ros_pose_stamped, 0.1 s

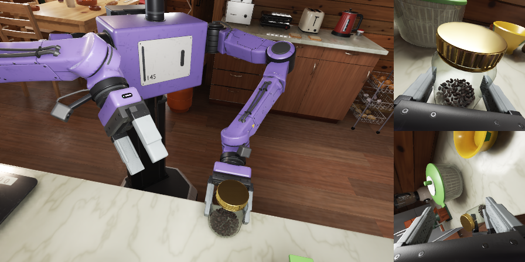R 511 -262 226, 79 7 -61, -60 -17 -78, 94. L 605 -109 44, 66 -67 -34, -72 -70 -1, 82. Camera 780 -373 523, -61 50 -62, 58 81 9
right_pose: {position: {x: 0.5114, y: -0.2624, z: 0.2259}, orientation: {x: -0.698, y: 0.566, z: -0.314, w: 0.308}}
right_gripper: {position: 0.0938}
left_pose: {position: {x: 0.6047, y: -0.1090, z: 0.0435}, orientation: {x: 0.753, y: -0.320, z: 0.530, w: 0.220}}
left_gripper: {position: 0.0825}

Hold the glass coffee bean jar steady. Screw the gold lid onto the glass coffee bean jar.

right_pose: {position: {x: 0.5118, y: -0.2625, z: 0.2255}, orientation: {x: -0.697, y: 0.567, z: -0.313, w: 0.307}}
left_pose: {position: {x: 0.6048, y: -0.1091, z: 0.0423}, orientation: {x: 0.754, y: -0.320, z: 0.530, w: 0.220}}
left_gripper: {position: 0.0940}
